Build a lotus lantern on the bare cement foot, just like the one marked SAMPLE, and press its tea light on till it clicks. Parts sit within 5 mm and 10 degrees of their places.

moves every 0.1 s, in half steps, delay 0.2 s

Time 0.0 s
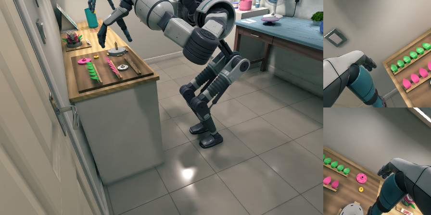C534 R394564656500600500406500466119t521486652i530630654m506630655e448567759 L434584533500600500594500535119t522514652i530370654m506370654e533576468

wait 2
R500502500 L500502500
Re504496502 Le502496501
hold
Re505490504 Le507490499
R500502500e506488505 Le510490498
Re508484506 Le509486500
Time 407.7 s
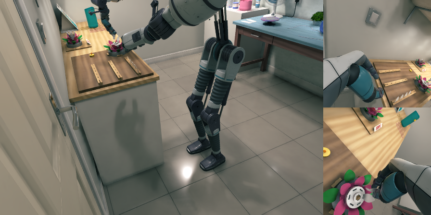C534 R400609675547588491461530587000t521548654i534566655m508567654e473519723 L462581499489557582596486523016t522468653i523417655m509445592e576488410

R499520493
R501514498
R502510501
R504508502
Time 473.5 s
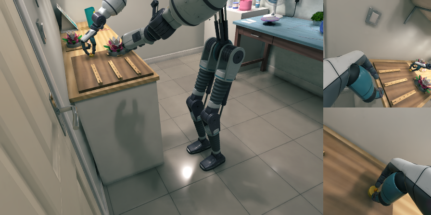C534 R353638657500600500407500462005t521542654i523580655m509554593e462523713 L463581499489557582596486523016t522468653i523417655m509445592e576488410

Rt501505500
Rt500502499i500496500m500500499
Rm500500497
Rt500502499m500499496
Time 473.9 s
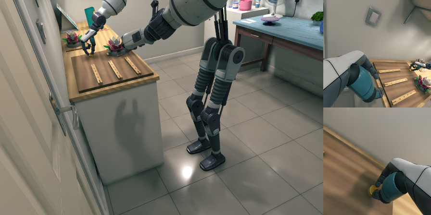C534 R353638657500600500407500462000t521548654i523581655m509554593e462523713 L463581499489557582596486523016t522468653i523417655m509445592e576488410

Ri501497499m500500496
Rm500500497
hold
hold
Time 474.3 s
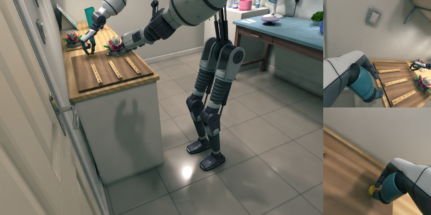C534 R353638657500600500407500462000t521547653i524578655m509554589e462523713 L462581499489557582596486523016t522468653i523417655m509445592e576488410

R500500500
R500492500
R500472500
R500448500
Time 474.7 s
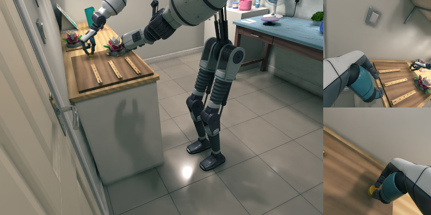C534 R353638657500600500407500462000t521547653i524578655m509554588e462523714 L462581499489557582596486523016t522468653i523417655m509445592e576488410

R500426500
R502412501
R504404502
R510406503
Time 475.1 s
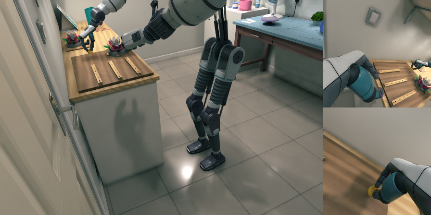C534 R353627657500600500407500462000t521547653i524578655m509554588e466519718 L462581499489557582596486523016t522468653i523417655m509445592e577488410

R529420505
R550436511
R573462516
R586480520
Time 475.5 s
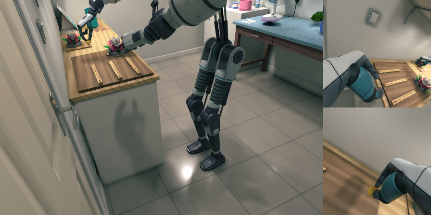C534 R357609658500600500407500462000t521547653i524578655m509554588e475514725 L462581499489557582596486523016t522468653i523417655m509445592e577488410

R597496521
R599500522
R595504520e576488535
R585502517e575492533
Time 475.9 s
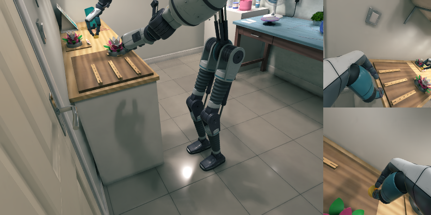C534 R375605662499600500407499463000t521547653i524578655m509554588e491511733 L462581499489557582596486523016t522468653i523417655m509445592e577488410

R566502515
R542498510500500500500
R524508505
hold
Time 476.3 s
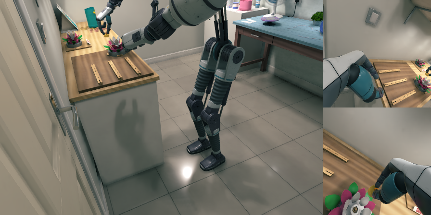C534 R391604666499600500407499463000t521547653i524578655m509554588e503509738 L462580499489557582596487523016t522468653i523417655m509445592e577488411

hold
hold
R509502500
R521502499
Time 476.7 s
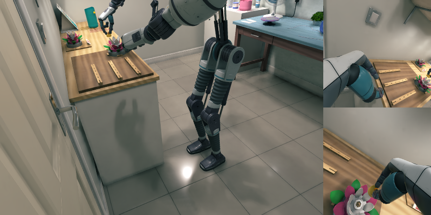C534 R393605666499600501407500463000t521547653i524578655m509554588e504509739 L462581499489557582596486523016t522468653i523417655m509445592e577488411

R534502499
R541504498
R538510499
R530516497
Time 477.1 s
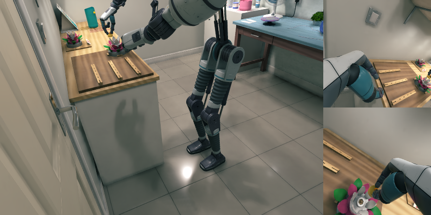C534 R398605666499600501407500463000t521547653i524578655m509554588e509508740 L462581499489557582596486523016t522468653i523417655m509445592e577488411

R516524499
R506534501
R500534500
R500530500
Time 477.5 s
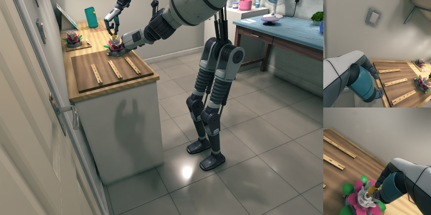C534 R403609666499600501407500463000t521547653i524578655m509554588e510508740 L463581499489557582596486523016t522468653i523417655m509445592e577488411

R501522498
R501516498
R500512500
R499510502
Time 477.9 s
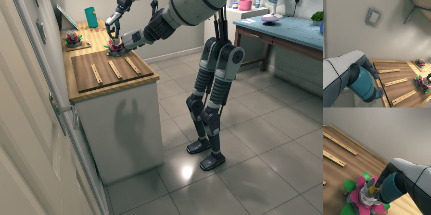C534 R403615665499600501407500462000t521547653i524578655m509554588e507508739 L462581499489557582596486523016t522468653i523417655m509445592e577488411

hold
hold
Rm500500499
hold
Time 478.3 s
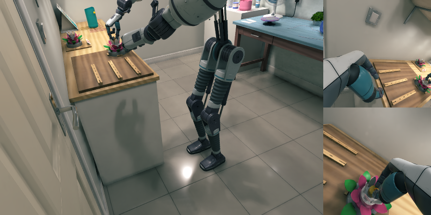C534 R403616665500600500407500463000t521547653i524578655m509554588e507509739 L462581499489557582596486523016t522468653i523417655m509445592e577488411

hold
R500504500
R500508500
R500510500
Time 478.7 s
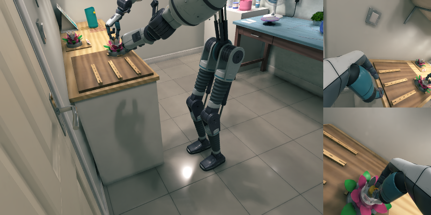C534 R403616665499600501407500463000t521547653i524578655m509554587e507509739 L462581499489557582596486523016t522468653i523417655m509445592e577488411

R500514500
R500516500
R500518500
R500520500
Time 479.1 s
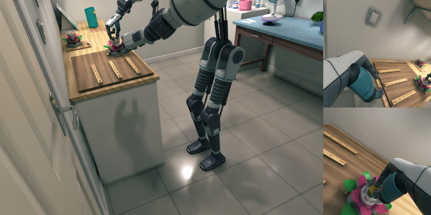C534 R403617665499600501407499463000t521547653i524578654m509554587e506509739 L463581499489557582596486523016t522468653i523417655m509445592e577488411

hold
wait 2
R500514500
R500508500
R500504500
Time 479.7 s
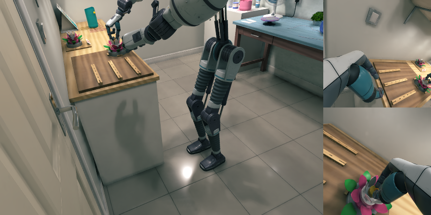C534 R403617665499600501407499463000t520547653i524578654m509554587e506509739 L463581499489557582596486523016t522468653i523417655m509445592e576488411

R500498500
R500494500e506506501
R500492500
hold
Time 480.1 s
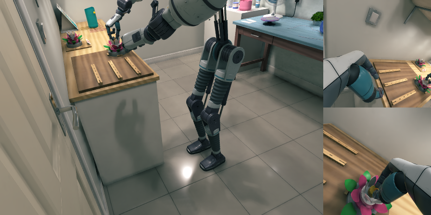C534 R403617666499600501407500463000t521547653i524578655m509554587e507509739 L462581499489557582596486523016t522468653i523417655m509445592e577488411

hold
hold
hold
hold
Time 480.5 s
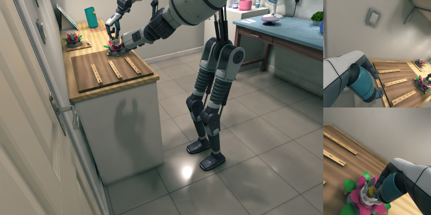C534 R403615666499600501407500463000t521549653i524576654m509554587e507509739 L462581499489557582596486523016t522468653i523417655m509445592e577488410

hold
hold
hold
R500500500
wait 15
Rt501500500
Rt500495500i499501500m500500503
Rt500491500i499502500
Rt500490500i499502501m500501504
Rm500500503
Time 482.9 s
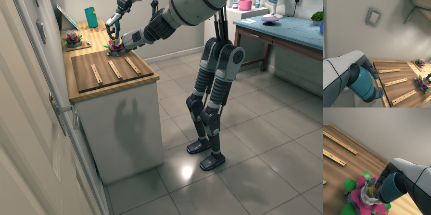C534 R403616666499600501407500463000t521547653i524577654m509554588e507509739 L462581499489557582596486523016t522468653i523417655m509445592e577488410

Rm500500503
hold
hold
R500494500
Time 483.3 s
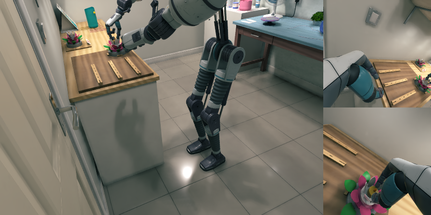C534 R403616666499600501407500463008t521538653i523579655m509554592e507509739 L462581499489557582596486523016t522468653i523417655m509445592e576488410

R500482500
R500462500
R502442496
R504428487
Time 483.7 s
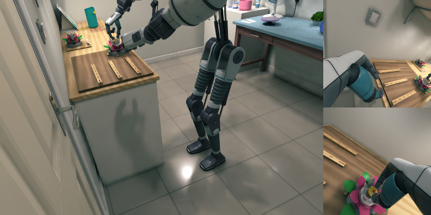C534 R403612666499600501407500462008t521538653i523578655m509554593e509508740 L462581499489557582596486523016t522468653i523417655m509445592e576488410

R505424471t500498501i500501500
R507430441t500495501i499505500e496504500
R508442415t500492500i499508500e472512493
R511452401t501490500i499510500e453512486
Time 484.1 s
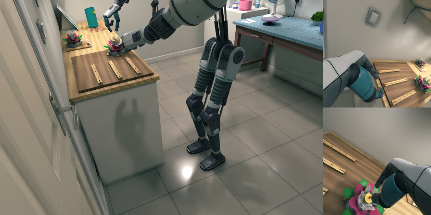C534 R404597659499600500407499463011t521536654i523580655m509554593e512507741 L463581499489557582596486523016t522468653i523417655m509445592e576488410

R512462403t501489500i499511500e446510483
R508470424t500489500i499511500
R505480449t500488500i499511500
R503490475t500488500i500511500
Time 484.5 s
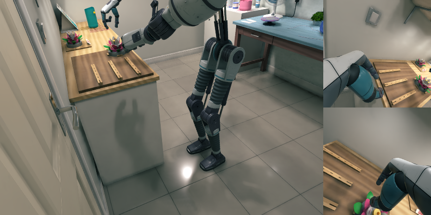C534 R406588640499600501407500463030t522523654i522593655m509554593e502509738 L462581499489557582596486523016t522468653i523417655m509445592e576488410

Rt500491500i500508500
Ri500505499
hold
hold
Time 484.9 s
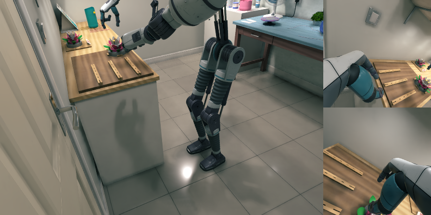C534 R407587637499600501407500463048t521512654i521604655m509554593e500510737 L462581499489557582596486523016t522468653i523417655m509445592e576488410

hold
hold
hold
hold
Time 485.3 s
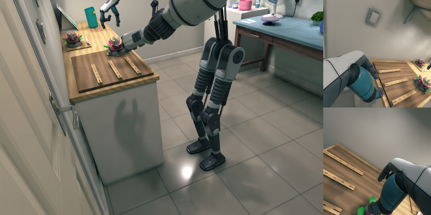C534 R407587637499600501407500463049t521511654i521605654m509554593e500510737 L462581499489557582596486523016t522468653i523417655m509445592e577488410

hold
hold
hold
hold
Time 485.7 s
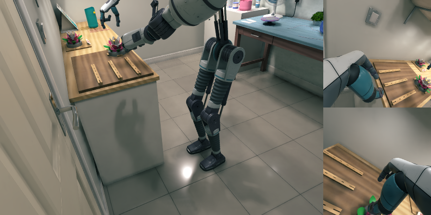C534 R407587637499600501407500463049t521511654i521605654m509554593e500510737 L462581499489557582596486523016t522468653i523417655m509445592e577488410

done
